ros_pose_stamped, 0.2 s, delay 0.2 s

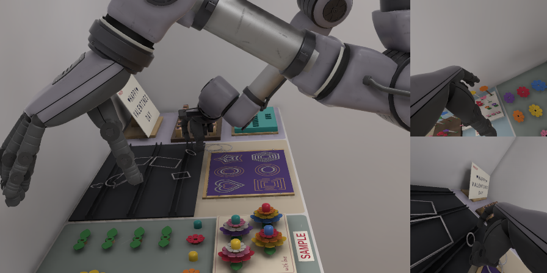R 204 -581 24, 11 -23 -97, 19 -95 25, 18, tips 15 23 108, 23 70 109, 5 44 74, -11 40 66, -27 37 60. L 394 281 283, 0 0 -100, -100 0 0, 96, tips 15 12 123, 26 -105 124, 5 -106 125, -16 -106 122, -40 -102 103. Base. Camera 315 870 500, -9 -95 -30, -99 12 -7
right_pose: {position: {x: 0.2039, y: -0.5813, z: 0.0239}, orientation: {x: 0.986, y: 0.100, z: 0.044, w: 0.123}}
right_gripper: {position: 0.0184}
right_thumb: {thumb_x: 0.0153, thumb_y: 0.0233, thumb_z: 0.1084}
right_index: {index_x: 0.0230, index_y: 0.0699, index_z: 0.1095}
right_middle: {middle_x: 0.0050, middle_y: 0.0435, middle_z: 0.0740}
right_ring: {ring_x: -0.0113, ring_y: 0.0403, ring_z: 0.0660}
right_little: {little_x: -0.0270, little_y: 0.0374, little_z: 0.0595}
left_pose: {position: {x: 0.3937, y: 0.2814, z: 0.2827}, orientation: {x: 0.707, y: -0.707, z: 0.000, w: 0.000}}
left_gripper: {position: 0.0960}
left_thumb: {thumb_x: 0.0150, thumb_y: 0.0120, thumb_z: 0.1231}
left_index: {index_x: 0.0259, index_y: -0.1054, index_z: 0.1244}
left_middle: {middle_x: 0.0050, middle_y: -0.1062, middle_z: 0.1253}
left_ring: {ring_x: -0.0161, ring_y: -0.1064, ring_z: 0.1217}
left_little: {little_x: -0.0397, little_y: -0.1020, little_z: 0.1032}
base: {forward: 0.0000, left: 0.0000, turn_left: 0.000}

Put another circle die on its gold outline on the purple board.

right_pose: {position: {x: 0.2034, y: -0.5799, z: 0.0199}, orientation: {x: 0.991, y: 0.060, z: 0.048, w: 0.106}}
right_gripper: {position: 0.0185}
right_thumb: {thumb_x: 0.0154, thumb_y: 0.0232, thumb_z: 0.1084}
right_index: {index_x: 0.0232, index_y: 0.0695, index_z: 0.1094}
right_middle: {middle_x: 0.0050, middle_y: 0.0436, middle_z: 0.0733}
right_ring: {ring_x: -0.0115, ring_y: 0.0399, ring_z: 0.0655}
right_little: {little_x: -0.0272, little_y: 0.0372, little_z: 0.0589}
base: {forward: 0.0000, left: -0.0001, turn_left: 0.000}
